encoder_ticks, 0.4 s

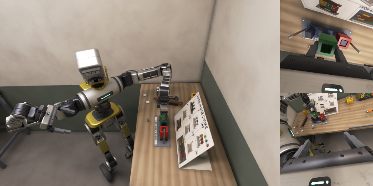R joints 93 109 -44 127 -30 79 -17, 246 -263 395, 38 72 -58, 83 -54 -13, 110. L joints 103 63 -95 115 -81 94 98, 389 263 165, -1 0 -100, 72 -69 0, 52. Torso joints 419. Base. Camera 916 -293 988, -63 45 -63, 63 77 -8
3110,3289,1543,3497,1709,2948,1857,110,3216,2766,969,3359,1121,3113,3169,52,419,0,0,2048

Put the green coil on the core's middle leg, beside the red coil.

3110,3290,1542,3497,1710,2948,1855,110,3200,2767,963,3364,1106,3097,3171,42,419,0,0,2048
